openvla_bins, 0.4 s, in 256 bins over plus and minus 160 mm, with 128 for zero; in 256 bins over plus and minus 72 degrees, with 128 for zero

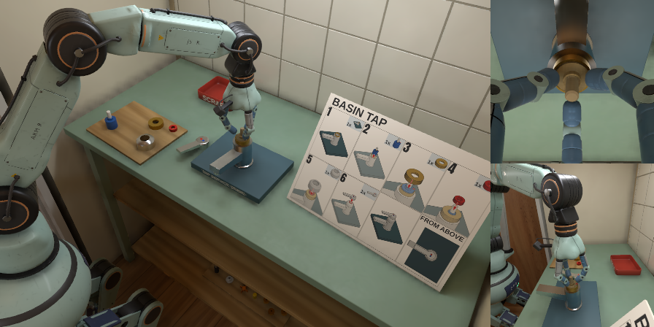R -8 -90 1075, 0 72 69, -40 -63 66, 27, tips 0 -22 147, 19 11 146, -19 10 147. Base. Camera 823, 0 -72 -69

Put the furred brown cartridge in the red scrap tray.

128 128 128 128 128 128 26 128 135 128 124 125 128 134 125 128 128 128 128
